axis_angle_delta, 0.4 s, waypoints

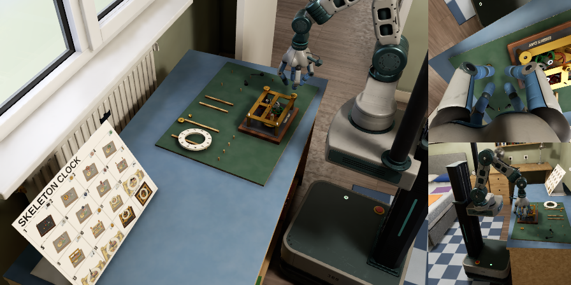R 402 -120 117, 0 0 -100, 89 45 0, 35, tips 0 -27 158, 27 0 158, 0 27 157, -27 0 157. Base. Camera -13 1253 1139, 35 -62 -70, -87 -49 0

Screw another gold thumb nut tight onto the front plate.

position: 1.4 -3.2 -2.5; rotation: 0.00 0.01 1.00 26.6; gripper: 3.4; thumb: 0.0 0.0 0.0; index: 0.0 0.0 0.0; middle: 0.0 0.0 0.0; ring: 0.1 0.0 0.0
base: 0.0 0.0 0.0
